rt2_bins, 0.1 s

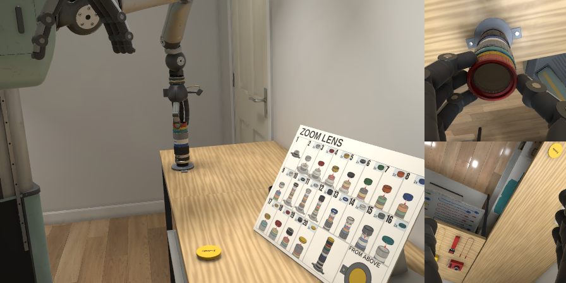R 515 45 1348, 0 0 -100, 0 100 0, 126, tips 0 -75 145, 23 74 147, 0 74 147, -23 74 147. L -128 676 1031, -1 0 -100, 69 -73 0, 48, tips 0 30 145, 23 -28 146, 0 -36 147, -23 -26 146. Base. Camera 1231 -270 1363, -75 61 -24, 64 77 -5

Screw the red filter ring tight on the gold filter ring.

0 128 128 128 128 128 128 0 128 128 128 128 128 128 128 128 128 128 128 128 128 128 128 128 128 128 151 128 130 128 128 127 128 128 127 128 128 126 128 128 128 128
